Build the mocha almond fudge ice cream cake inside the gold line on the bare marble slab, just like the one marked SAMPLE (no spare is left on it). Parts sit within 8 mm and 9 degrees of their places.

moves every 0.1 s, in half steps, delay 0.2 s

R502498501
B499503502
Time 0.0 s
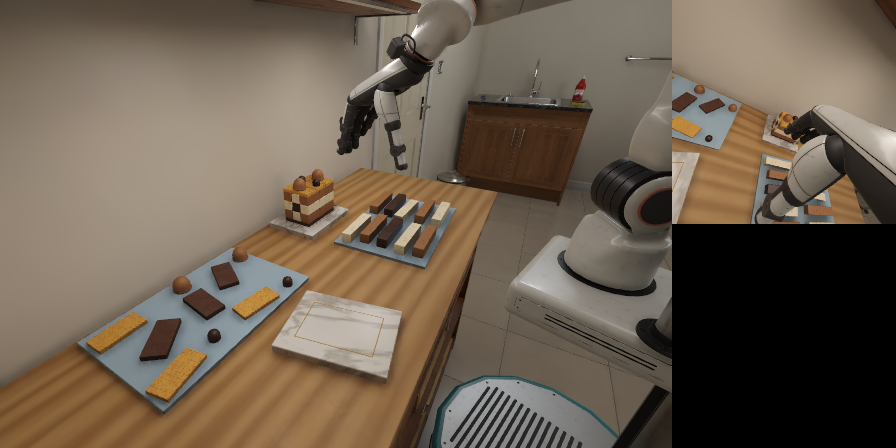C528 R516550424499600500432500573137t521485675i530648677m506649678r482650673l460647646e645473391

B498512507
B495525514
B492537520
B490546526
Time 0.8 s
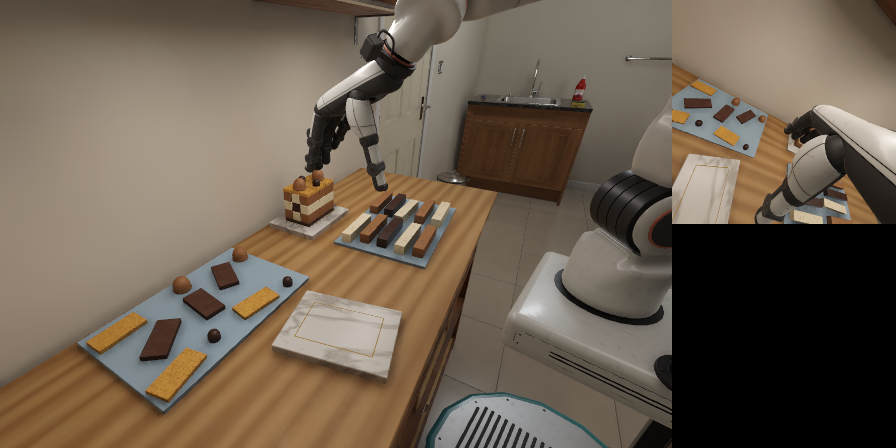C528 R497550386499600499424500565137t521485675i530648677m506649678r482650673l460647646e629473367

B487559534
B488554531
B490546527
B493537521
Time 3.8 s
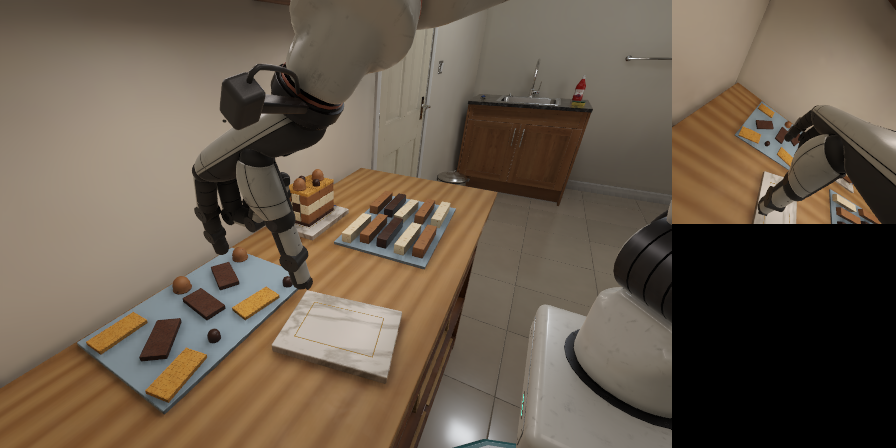C528 R470559337504600504416501555074t522501678i522629678m509562606r486557594l470555585e597474329

R442566564512504495500t500507501i500488500m500500497r500501498l501500498
R442566564512504495500t500503500i500499500m500499500r500501500l501500500
R442566564514504496500t500507500i500496500m500500499r500500499l500500499
R442566564514502496500t500501499i500507500m500500501r500500501l500500501
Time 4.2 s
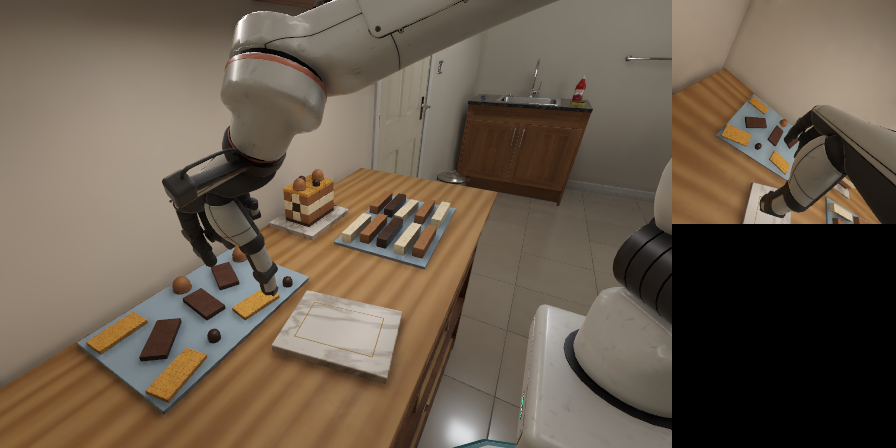C528 R457574351510599512418501557067t521504677i522621678m509562604r486557593l470555584e577478330

R443564562511502496500i500504500
R442566564511504496500m500500501
R441566565514504496500t500499500
R442566564514502496500
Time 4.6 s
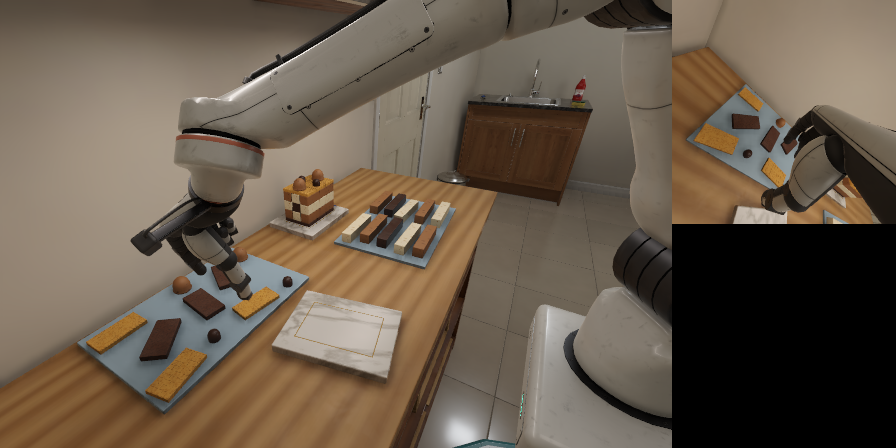C528 R444589366516597520419501559067t521506677i521627678m509562605r486557594l470555584e557488333

R443564562513502497500
R445562561513502497500
R450554554511502496500
R463540542510502498500
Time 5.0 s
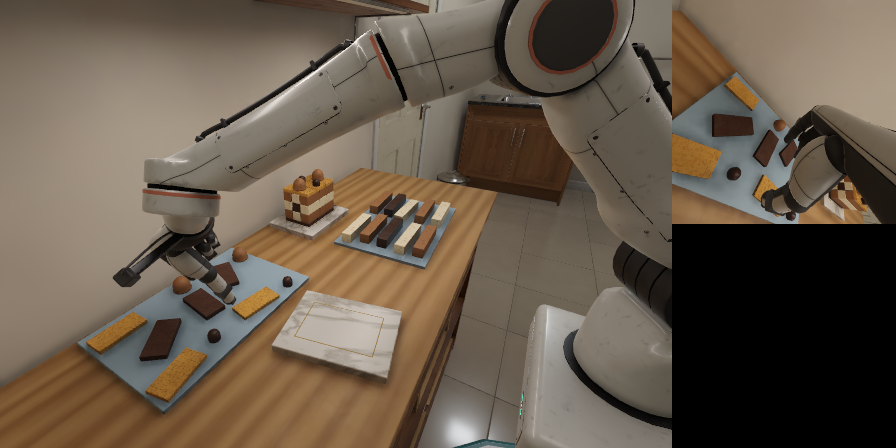C528 R431604380522594527421501561068t521506677i521627678m509562605r486557594l470555585e540504337

R477524525
R488508511503500503500
hold
hold
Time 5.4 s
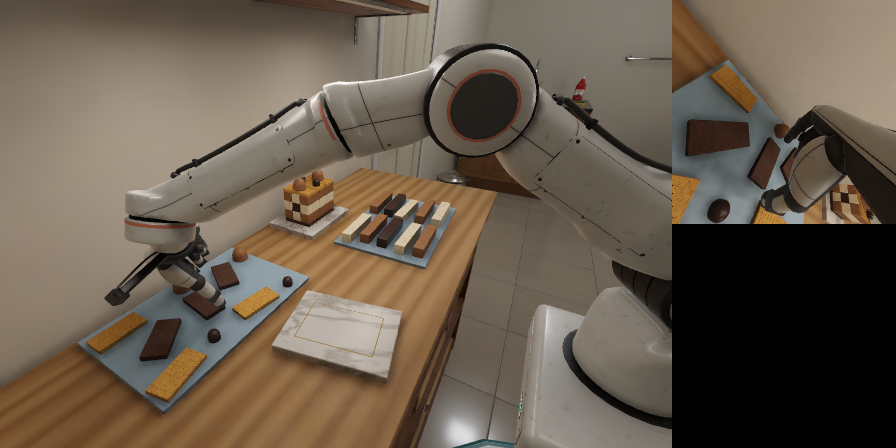C528 R424613388525592531422500563068t521506677i521627678m509562605r486557594l470555585e533514339

R503498500
R503500500
R503514497502500501500
R502530494502500504500
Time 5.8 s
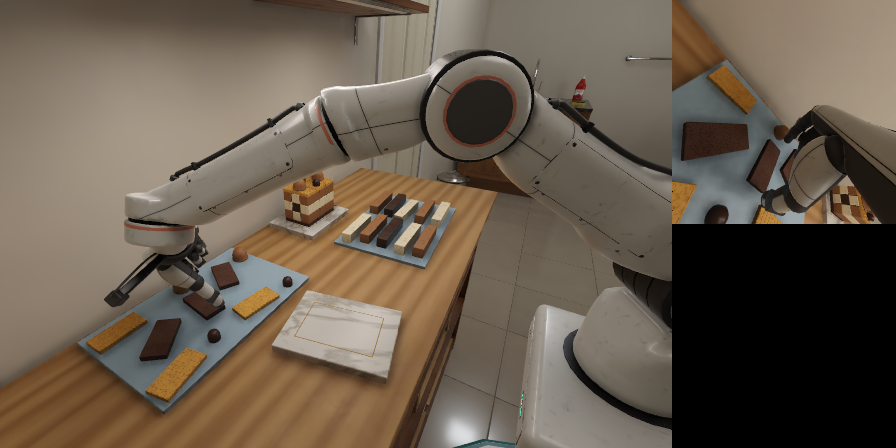C528 R424613388525591532422499563068t521506677i521627678m509562605r486557594l470555585e533514339

R504532495
R503522500
R502510501
hold
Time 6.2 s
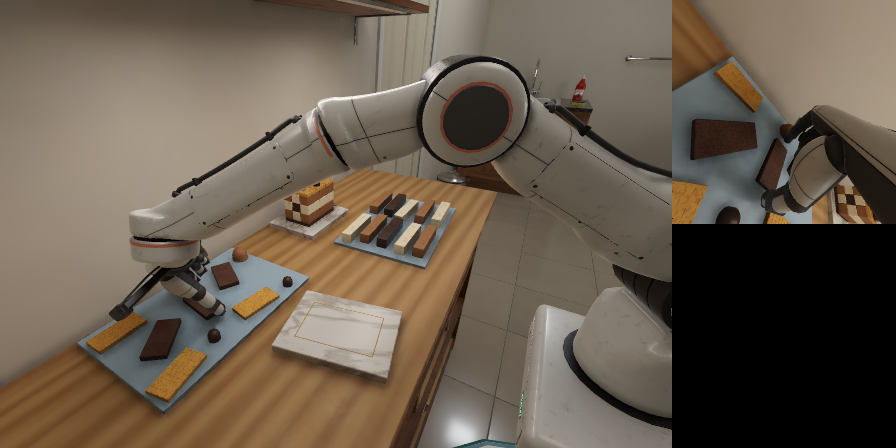C528 R424618387523592533422498563068t521506677i521627678m509562605r486557594l470555585e531515339

hold
Rt501505500i500496500
Rt500505500
R503498500502500501500i500496500
Rt501505500i500496500
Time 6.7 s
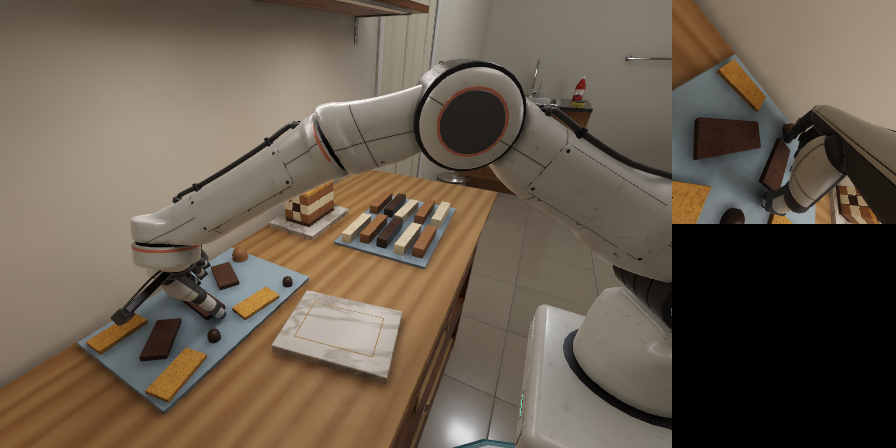C528 R424619387524592532422498563066t521507677i521625678m509562605r486557594l470555585e531516339

Rt501505500i500496500
Rt501505500i500501500
Rt501503500i500498500m500500499r500500499l501500499
Rt501505500i500495500m500500495r500500496l501501496
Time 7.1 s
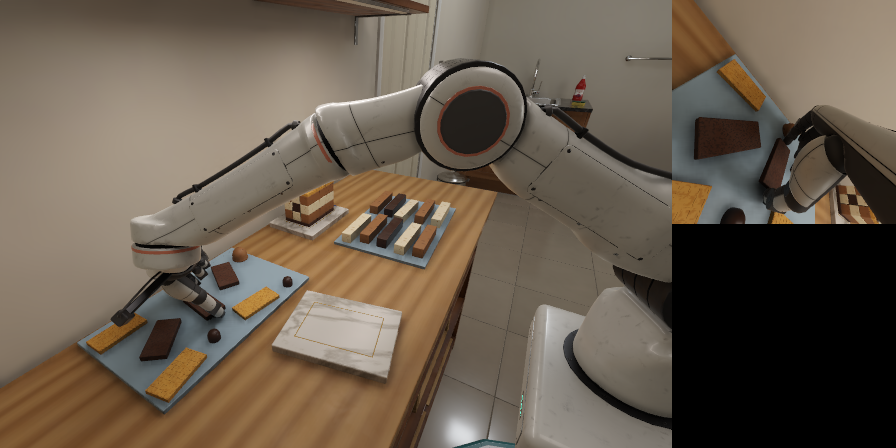C528 R424619387523591533422497563061t520510676i521623678m509562605r486557594l470555585e531516338

R502496501i500493500
R502488501t501506500i500493500m500500495r500500496l501501496
R504476501m500500496r500500496l500501497
R506460499500502500500m500500496r500500496l500501497
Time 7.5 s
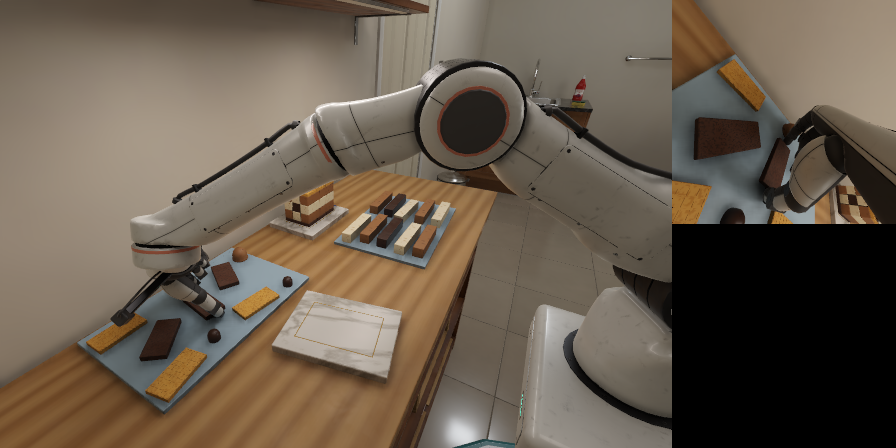C528 R424619387523591533422497563060t521511676i521622678m509562600r486557590l470556581e531515338

R515454497500506500500t500506500m500500496r500501496l500501497
R532456493500512500500m500500496r500501497l500501497
R553464489500522500500
R572476485500530500500m500501497r499502498
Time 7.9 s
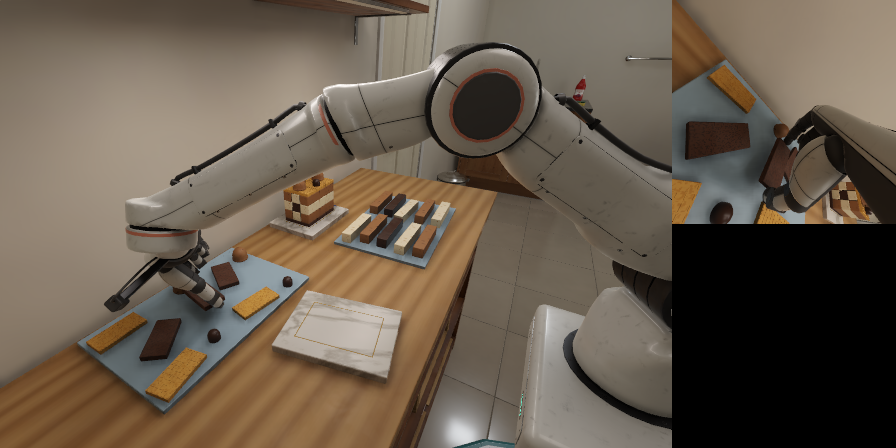C528 R427610386524592532425497566060t521511676i521622678m509562595r486558585l469558577e535510337

R585488482500534497500
R591494481500536497500
R591498481500538497500
R592502480500538497500
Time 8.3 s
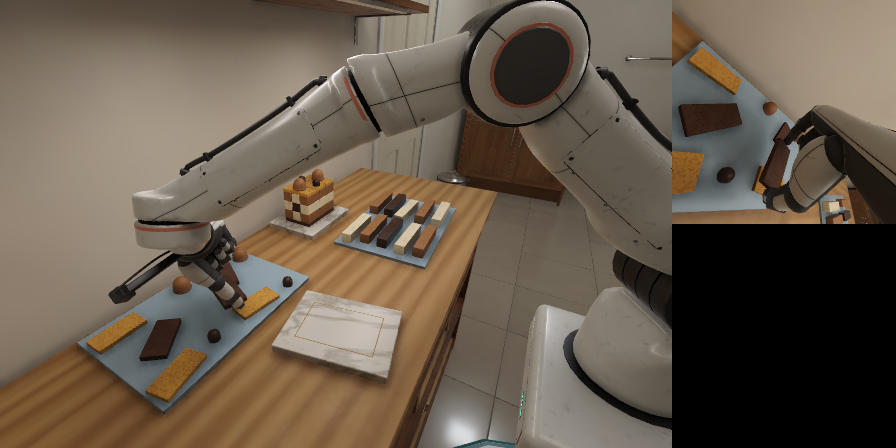C528 R444607382530592525443497582061t521511676i521622678m509563592r486559583l469558576e541502335

R593504481501538496500
R593502481499538494500
R592502480498538496500
R593502481500538497500
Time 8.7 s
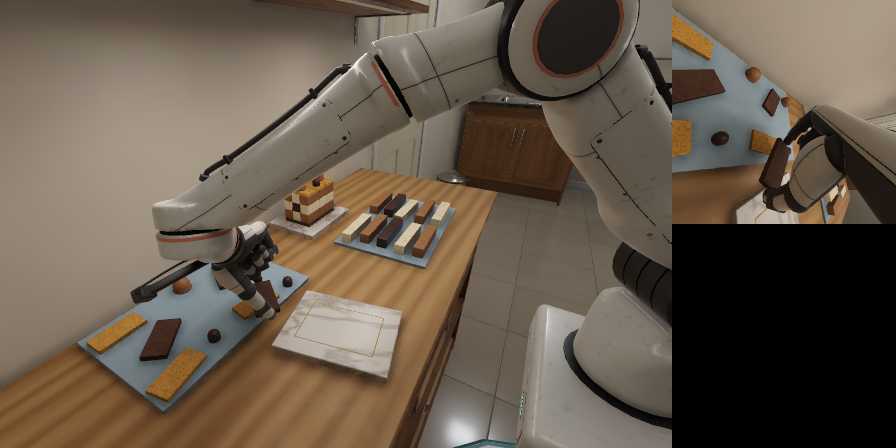C528 R464608377536592515468497595061t521511676i521622678m509563592r486559583l469558576e546497333

R593502481500538497500t499506500i501494500r500501499l501500499
R593502481498538496500
R593502481498538496500
R593502481498538496500
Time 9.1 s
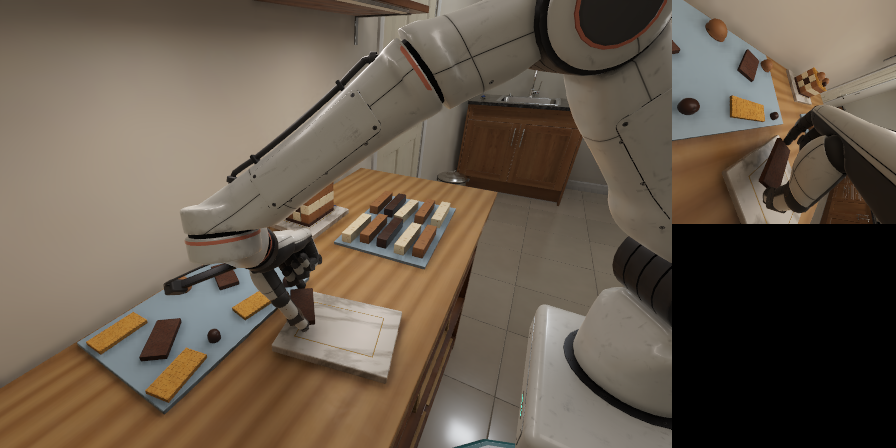C528 R484609372539592504496498600061t520511676i522622678m509563592r486560583l469558575e552492332

R589502483500536497500
R584502484500534497500
R571502486498528496500
R550500492498520496500
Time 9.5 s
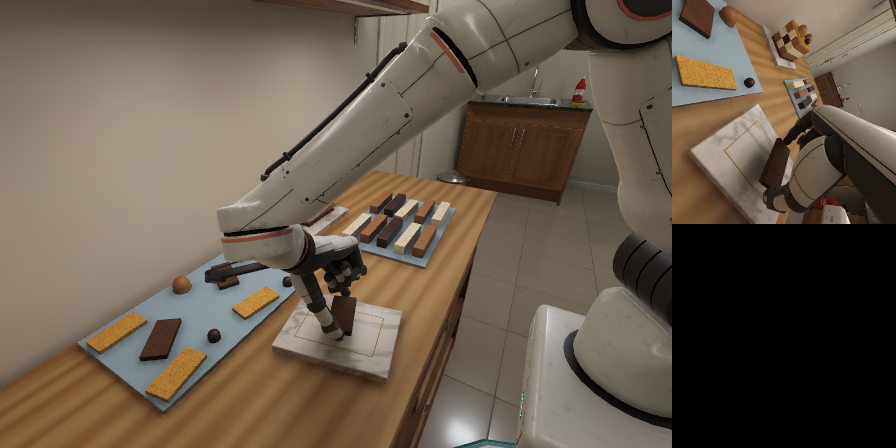C528 R503609367539592493523498597061t520511676i522622678m509563592r486560582l470558575e558487333

R528500497500512497500
R513500497
hold
hold
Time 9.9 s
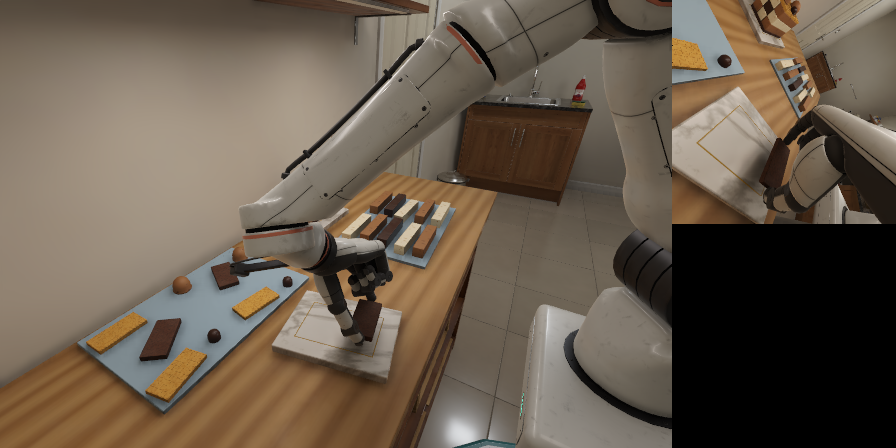C528 R510610365539592488533498594061t520511676i522622678m509563592r486560582l470558575e561486333

R502498501
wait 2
R504498501
R506496502
hold
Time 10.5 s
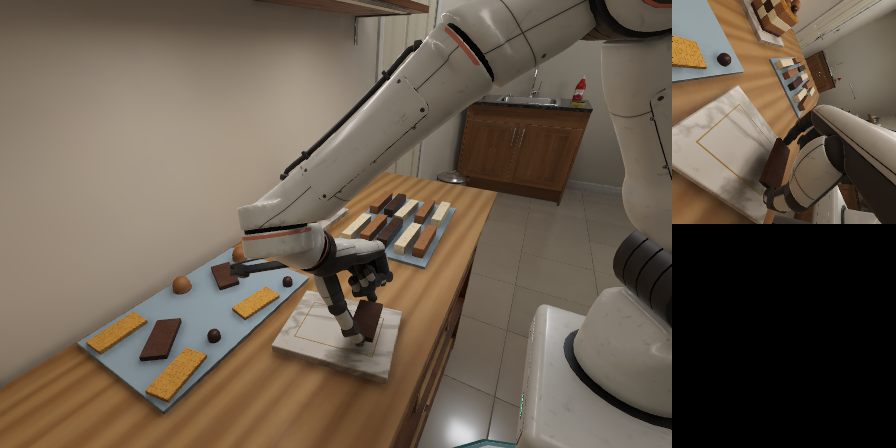C528 R510610365539591488533498595061t520511676i522622678m509563592r486560582l470558575e560486333

R502498501
hold
R502500501
R500512503500500497500
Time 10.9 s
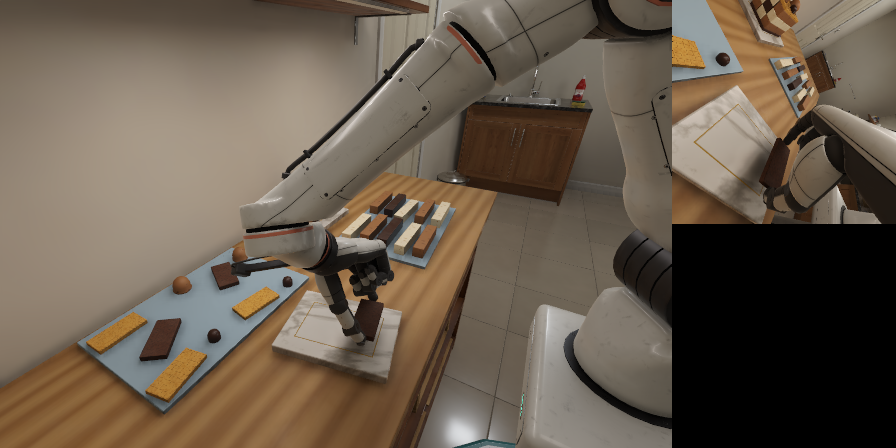C528 R510610365539591488533498595061t520511676i522622678m509563592r486560582l470558575e560486333

R499528504499502494500
R499532504498502496500
R500528503498500499500
R502518501
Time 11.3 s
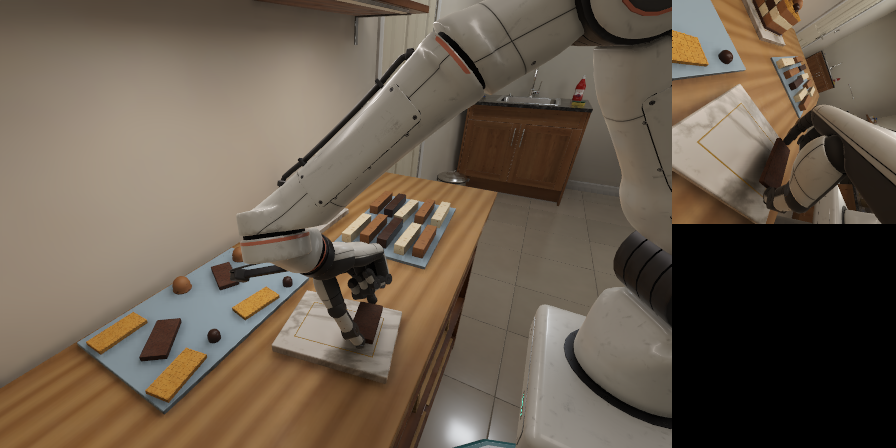C528 R510614366542590488533497594061t520511676i522622678m509563592r486560582l470558575e556489334

R503512500500500500500
hold
hold
hold
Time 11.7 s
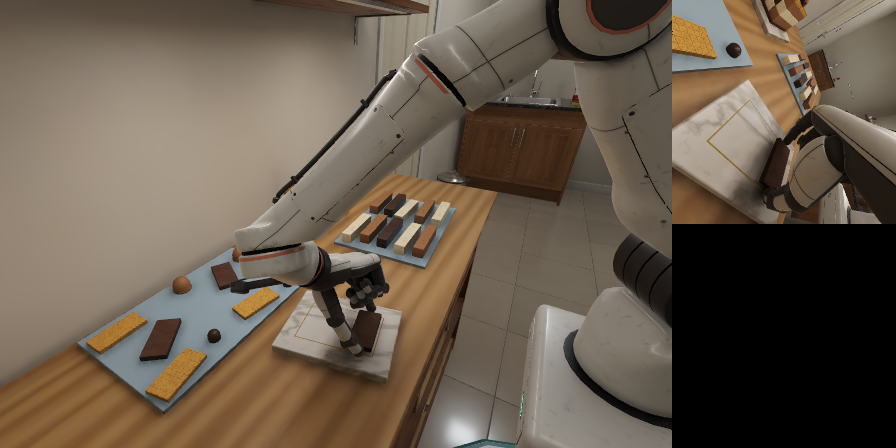C528 R510618366543590487533498594061t520511676i522622678m509563592r486560582l470558575e554491334

R502500501t501505500i500495500
Rt500502500i500498500
Rt500499500i500501500
Ri500501500
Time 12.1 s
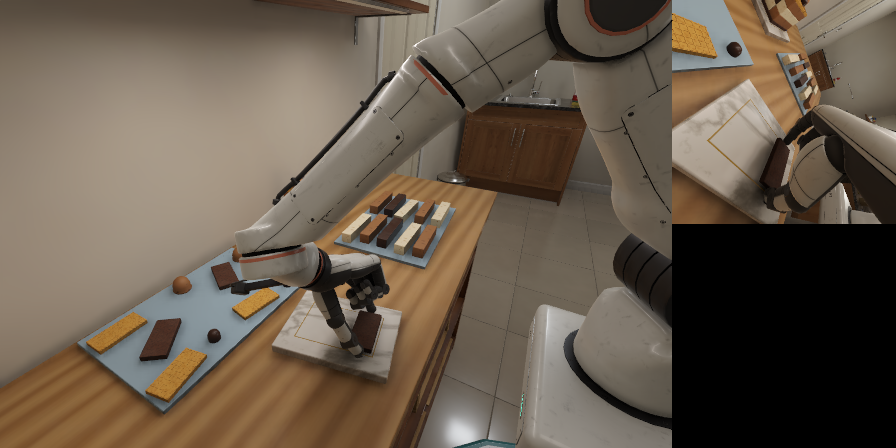C528 R510618366542590487533498594061t520511676i522622678m509563592r486560582l470558575e554491334

Rt500498500i500502500
R503496500t500497500i500502500
R503488500t500494500i500505500m500500501r500499501l500500501
R502478501t501494500i500506500m500499507r500497504l500498505
R499466502m500500508r500497505l500498506
R493458499502498501500t502499500i500502500m500500508r500497505l500500505
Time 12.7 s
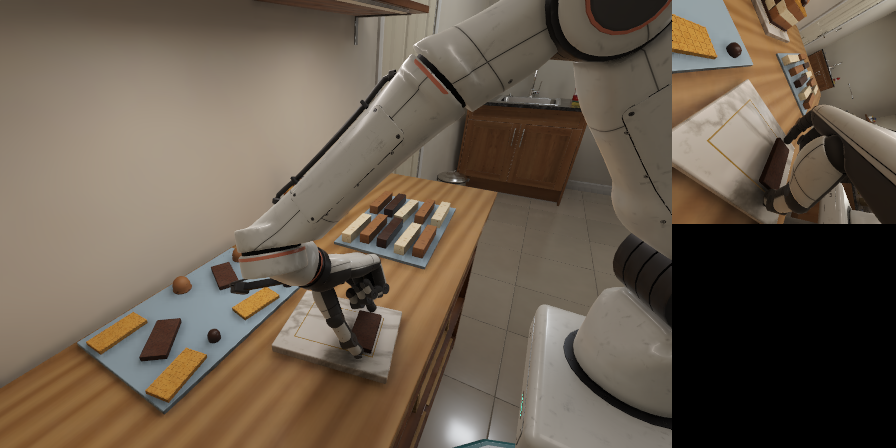C528 R510616366542590487533498594068t519506676i521627678m509563593r486559583l469558575e555490334

R468464497502496507500m500500506r500498504l500500504
R443474497502492510500m500499505r500500503
R419486498504488514500r500500503
R404496496505486519500l501500502
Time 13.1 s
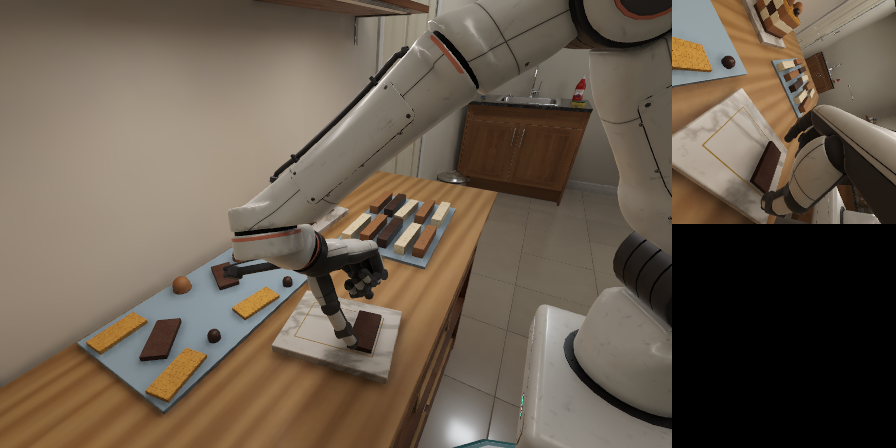C528 R504609366539591489531498595072t521503676i521630678m509562603r486556589l469557582e557489333

R396500494505484522500r500501502l501499501
R397500496505484522500r500501502l501499501
R396500497504484524500r500501502l501499501
R397500496501486524500
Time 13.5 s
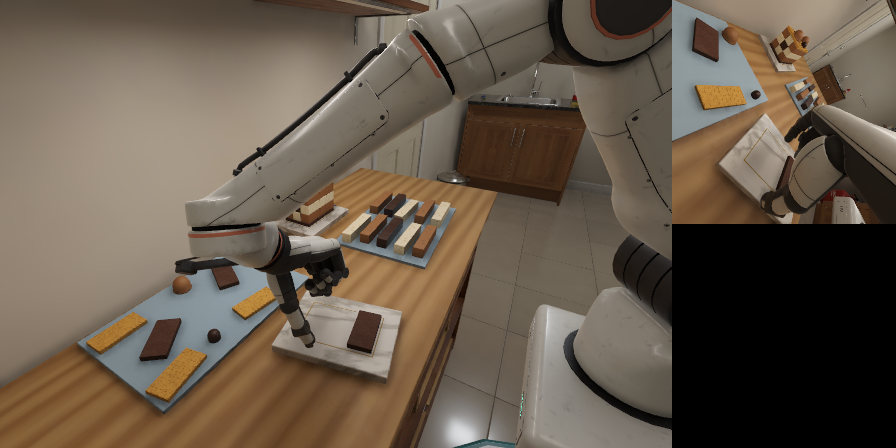C528 R482608365528596497521497598071t521503676i521630678m509562605r486556592l469556584e550493331

R397500496501486524500
R396500497501484524500
R398500498501484524500
R396500497500484526500
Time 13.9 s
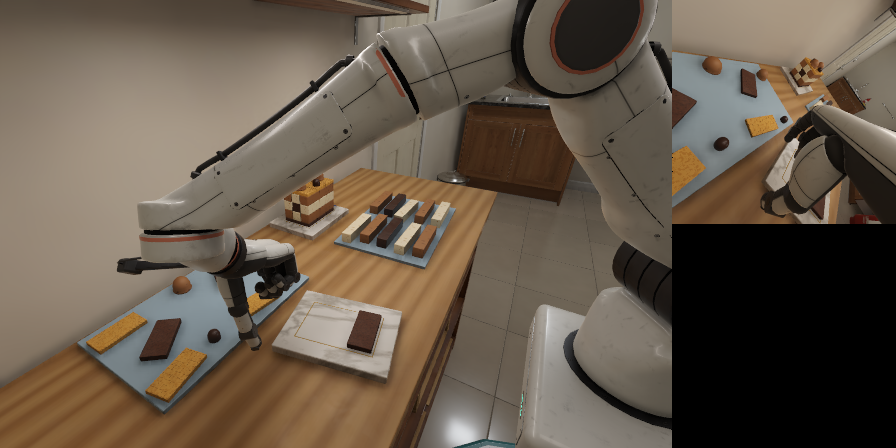C528 R458609365513599501510498599071t521503676i521630678m509562605r486557594l470555585e543500330

R396504497500484526500
R399506497498484524500
R403508498498486524500
R412510500499486523500
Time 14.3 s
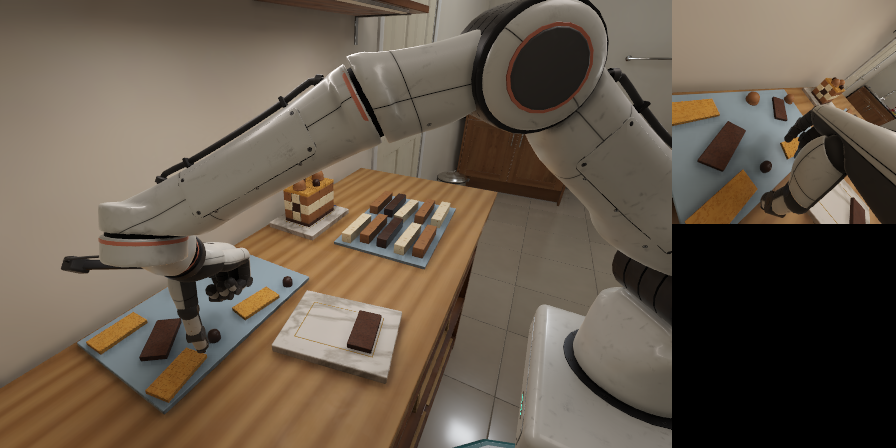C528 R434610364497600502498498600071t521503676i521630678m509562605r486557594l470555585e536508330

R435510501499490517500
R457506501497494513500
R480500502498496509500
hold
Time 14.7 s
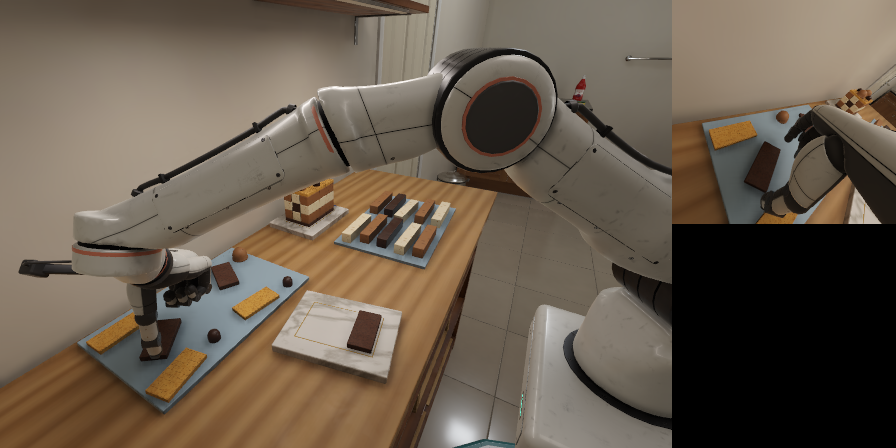C528 R416612364485599500490499599071t521503676i521630678m509562605r486557594l470555585e531515331

hold
R504498501
R504502501
R502516501500502503500
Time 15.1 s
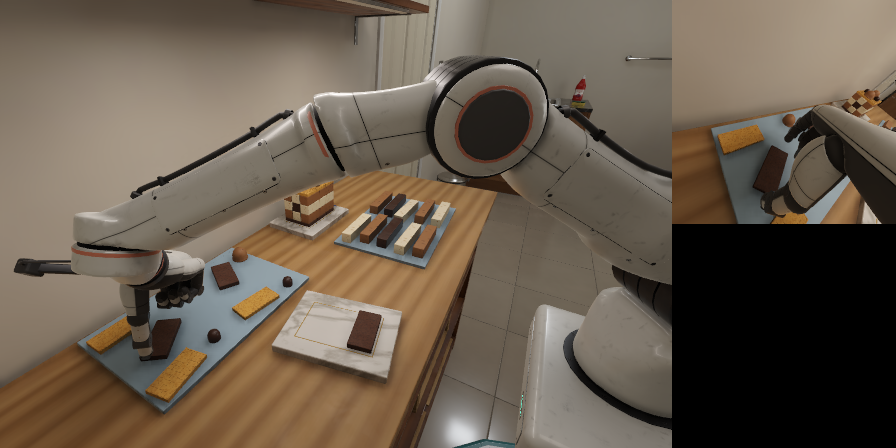C528 R414612364483599499488499599071t521503676i521630678m509562605r486557594l470555585e531515331

R499532502
R499534502
R499524502
R502510501
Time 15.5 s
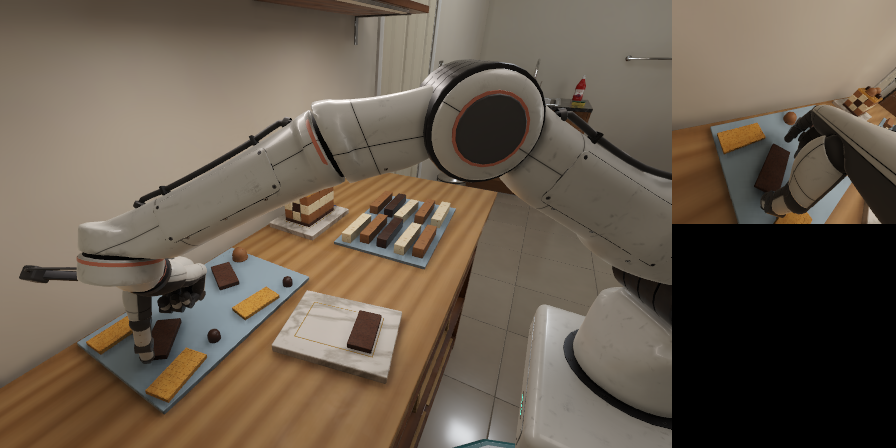C528 R413617364482598499489499599071t521503676i521630678m509562605r486557594l470555585e530517331

hold
hold
Rt500507500i500495500
hold
Ri500495500
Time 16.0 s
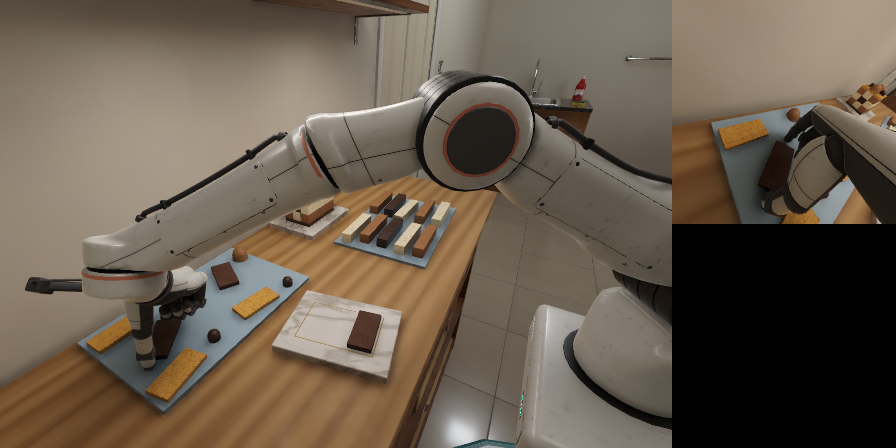C528 R413619364482598499489499599070t521504676i521629678m509562605r486557594l470555585e529518331

Rt500506500i500495500
Rt500506500i500495500
Ri500495500
Rt500503500i500497500
Rt500506500i500494500m500500496r500501496l500501497
R503494500r500500496l501500496
R503484500t500508500i501493500m500500495r500500496l501500496
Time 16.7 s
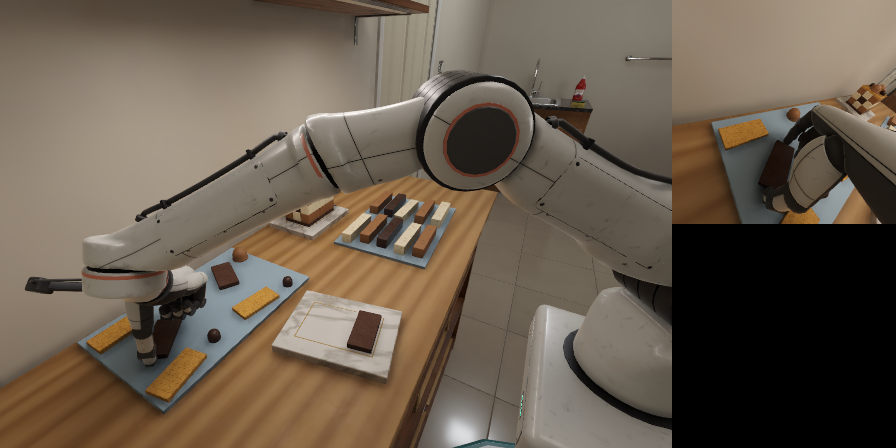C528 R413619364482598499489499599061t522510676i521622678m509562605r486557594l470555585e529518331

R504470501m500500495r500500496l501501496
R509456502r500500496l500501496
R526454503500504500500i500494500m500500496r500501496
R550458505500508500500m500500496r500501497l500501497
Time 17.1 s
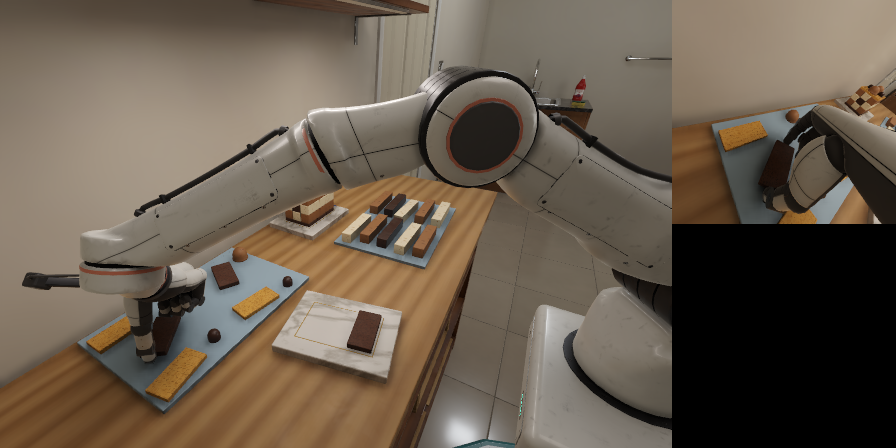C528 R413615364482598499489499599060t521511676i522622678m509562598r486557588l470556579e531515331

R577468507500512500500
R597478508500514500500m500501497r499502498l500501498
R607488508501516498500
R612494509500518497500
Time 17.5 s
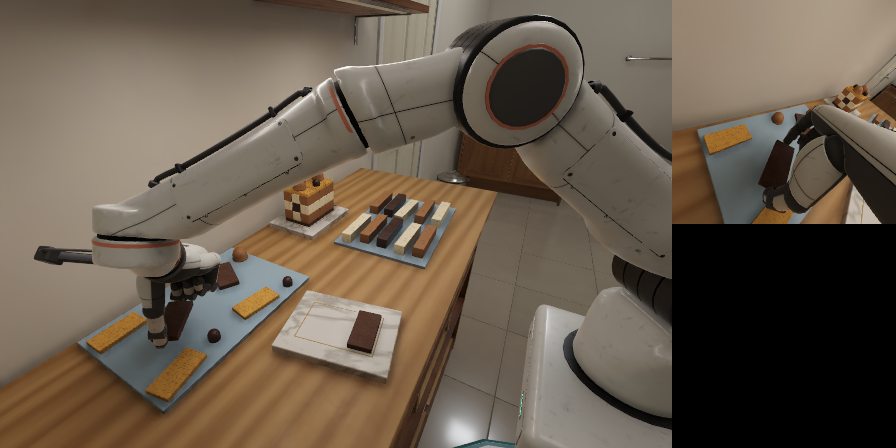C528 R426607365481598501496499600060t521511676i521622678m509562594r486558584l470558576e541502331

R615500509500518497500
R616502510500518497500
R615504509500518497500
R613506511500518497500
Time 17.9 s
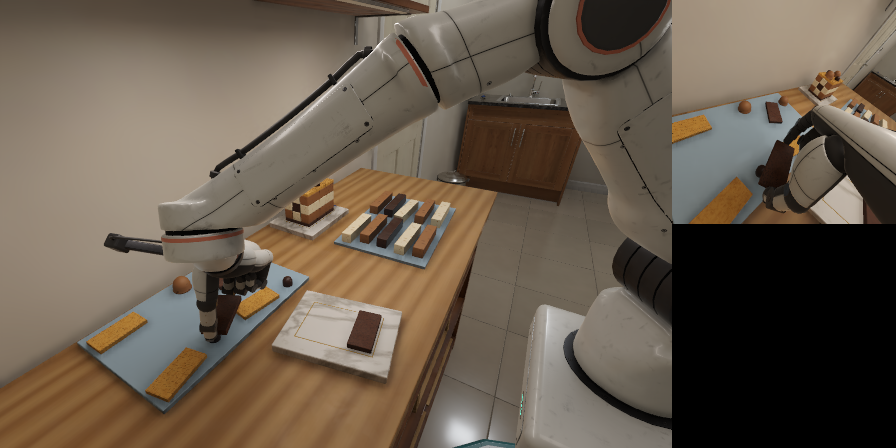C528 R450607367480598503509499600060t521511676i521622678m509563593r486559583l469558575e555490330

R610506511500518497500
R613506511499518494500
R610504511499516494500
R605506509500516497500
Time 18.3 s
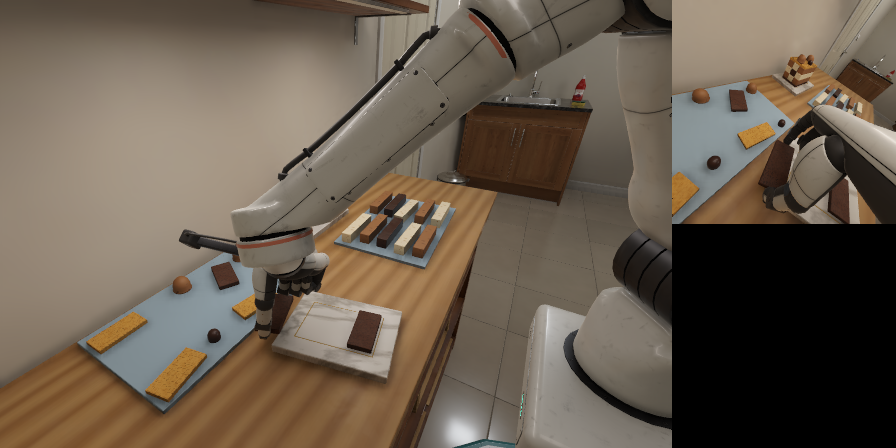C528 R474608369481598505522499598060t521511676i521622678m509563593r486559583l469558575e567482330

R587506507500514497500
R560502506500510497500
R533500504
hold
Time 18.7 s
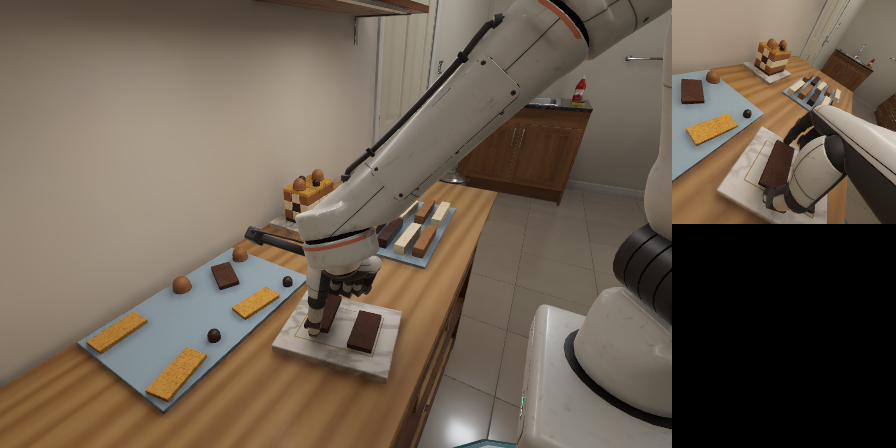C528 R495609370482598507532499595060t521511676i521622678m509563593r486559583l469558575e577478331

hold
hold
hold
R504514498
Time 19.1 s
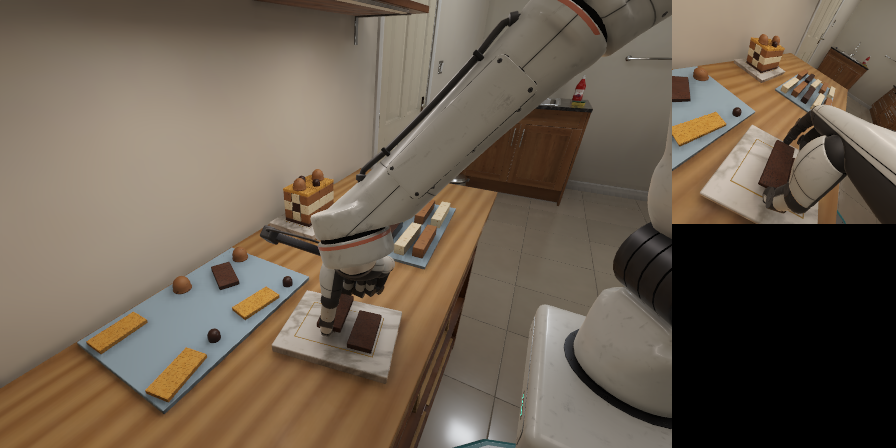C528 R497610370483598507533499594060t521511676i521622678m509563593r486559583l469558575e578478331

R503530497503502500500
R503534497
R501526498502500501500
R508514499
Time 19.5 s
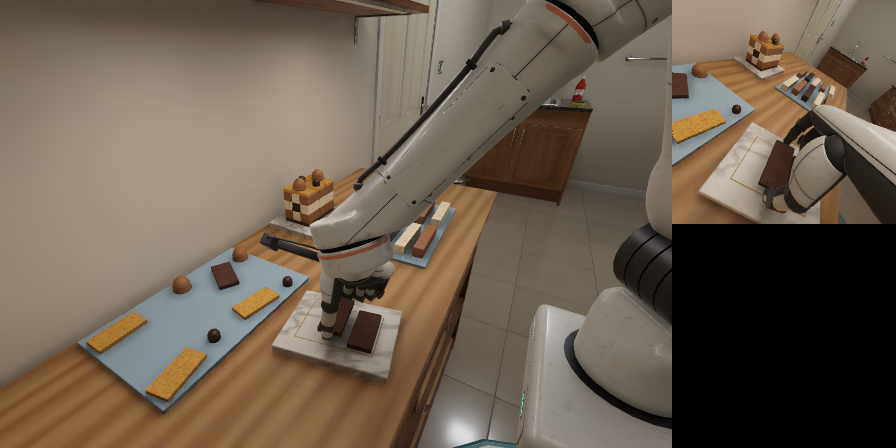C528 R497614370484598508534498594060t521511676i521622678m509563593r486559583l469558575e573480330

R513506497
R513502497
R507502498
hold
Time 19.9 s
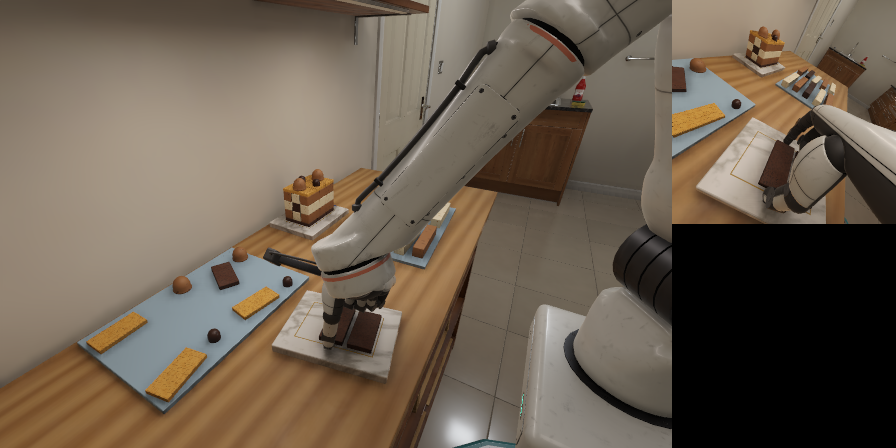C528 R499617369483598509534498594060t522511676i521622678m509563593r486559583l469558575e573480330

R504502501
hold
hold
Rt499505500i500495500r500500499
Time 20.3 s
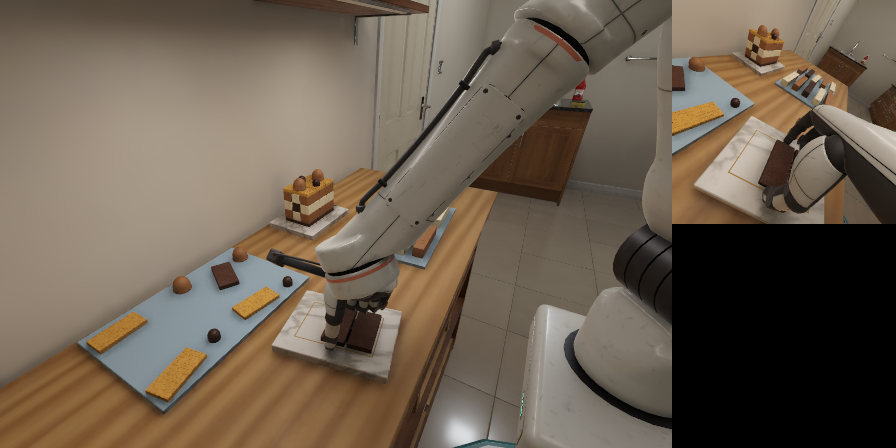C528 R499617369483598508534498594060t522511676i521622678m509563593r486559583l469558575e573480330

R502500501t500502500i500498500
Rt500499500i500501500r500500501
Rt500498500i500501500r500500501
R503498500t500498500i500502500
R503496500t500497500i500502500
R502492501t500493500i500505500m500500502r500500501l500499502
R502484501i500505500m500499507r500499503l501498504
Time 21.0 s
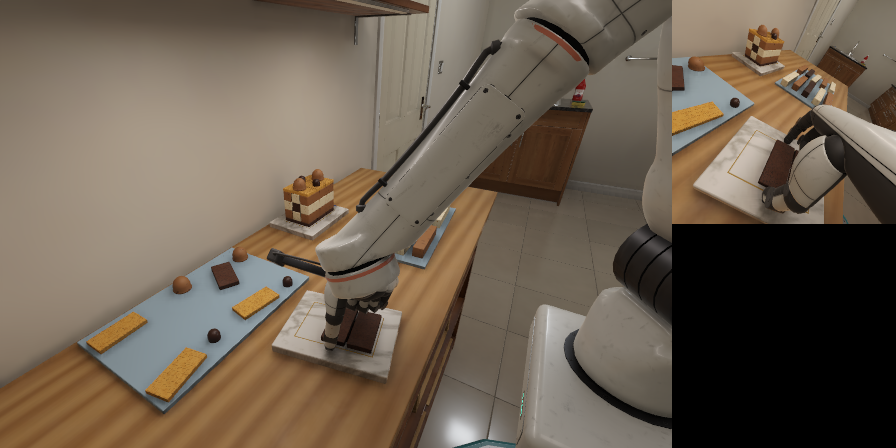C528 R499617369483598508534498594063t522510676i521625678m509563593r486559584l469558575e573480330

R499472502t499495500m500500508r500500505l501497504
R496462505500498500500m500500508r500500505l501498504
R480460515500492497500m500500506r500501504l501499503
R463466526498486493500r500500503
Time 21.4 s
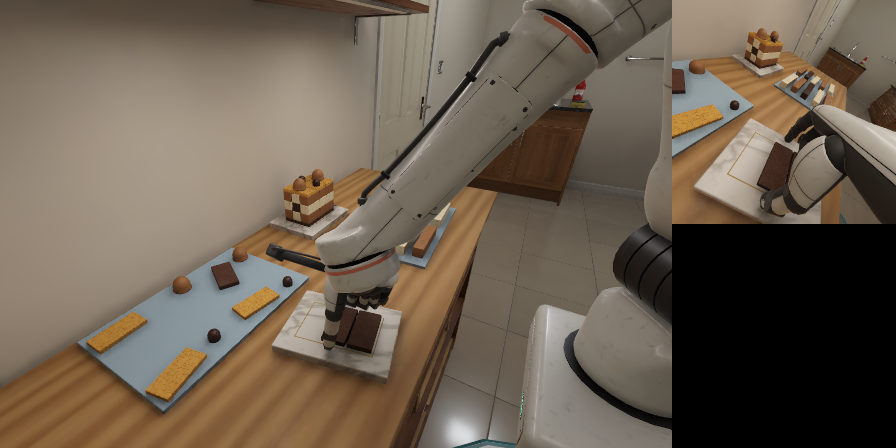C528 R499613369483598508534498594072t522503676i521630678m509562600r486558588l470555579e577478330

R440478538496480492500r500500503l500500502
R424488548496476489500m500500501l500500502
R415494552497472487500r500499502l500500502
R413494552499470489500l500501502
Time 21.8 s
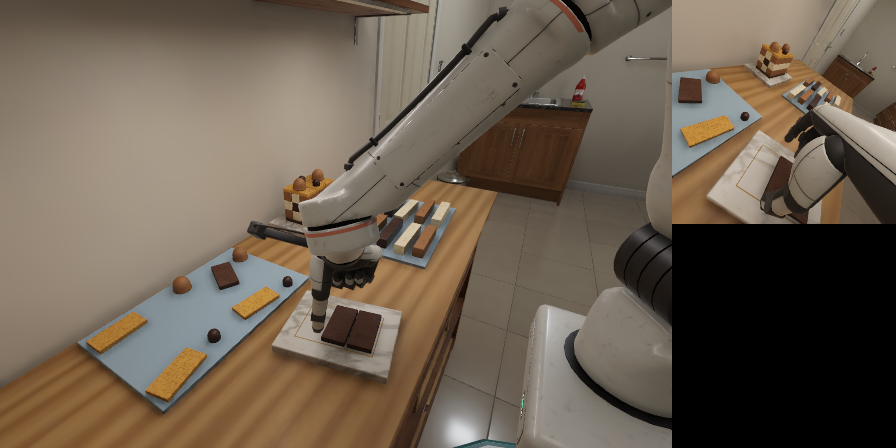C528 R489607376488599504522498598072t521503676i521630678m509562605r486559592l470555582e573480333

R411494554502470488500r500499501
R414494554502470488500
R411496554502470488500
R411496554500470490500l501500500
